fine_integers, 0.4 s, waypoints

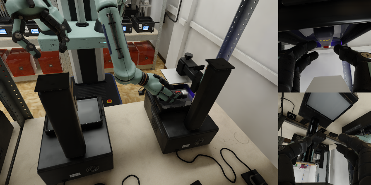R 625 -114 426, 56 30 -77, -52 85 -5, 64, tips 0 -44 176, 15 43 178, -15 42 178. L 679 379 194, 5 87 -49, -100 7 3, 39, tips 0 34 176, 15 -28 178, -15 -27 178. Camera 1187 4 694, -70 28 -66, 30 95 8
62496,-11447,42635,-6907,23572,1837,6385,0,-4354,17650,1517,4312,17846,-1517,4248,17784,67880,37908,19422,-15063,16390,9103,3922,0,3404,17611,1517,-2830,17794,-1517,-2705,17838

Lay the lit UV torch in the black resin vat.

62472,-11402,42668,-6912,23529,1843,6447,0,-4371,17653,1517,4354,17807,-1517,4354,17807,68302,32547,22422,-14538,16103,9249,5059,0,3730,17639,1517,-3651,17792,-1517,-3602,17837
